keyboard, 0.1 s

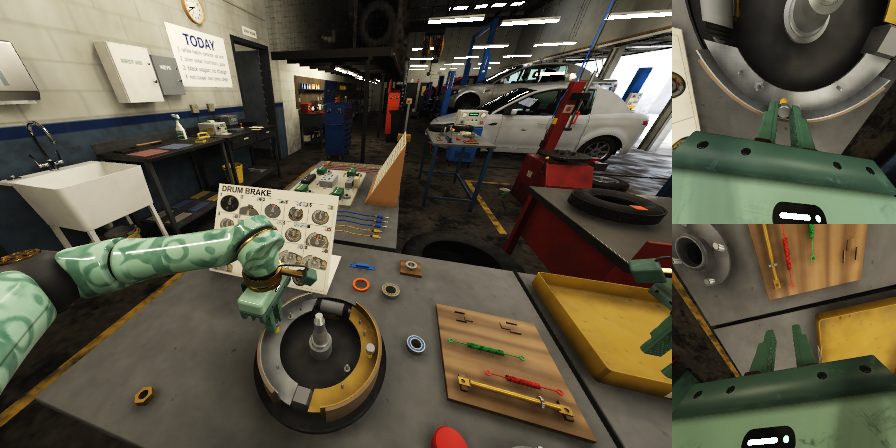R 474 330 177, 1 100 -1, 26 0 97, 24. L -133 425 309, 0 100 0, -26 0 -97, 17. Base. Head 14 31. Camera 1395, 0 51 86, 100 0 0

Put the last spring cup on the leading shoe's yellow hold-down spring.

L> f1 x7
